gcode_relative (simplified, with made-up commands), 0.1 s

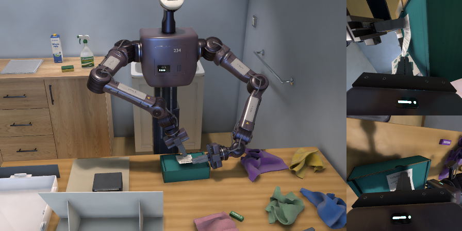R 419 37 77, 11 42 -90, -9 90 42, 0. L 505 70 95, 9 -98 -16, 33 18 -93, 0. Base. Camera 1837 -209 1067, -87 12 -48, 13 99 1

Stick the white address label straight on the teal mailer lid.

T1 G91 G1 X0.0 Y0.0 Z0.0 A0.0 B0.0 C0.0 S0.2
T2 G91 G1 X0.4 Y0.5 Z0.0 A0.0 B0.0 C0.0 S14.0
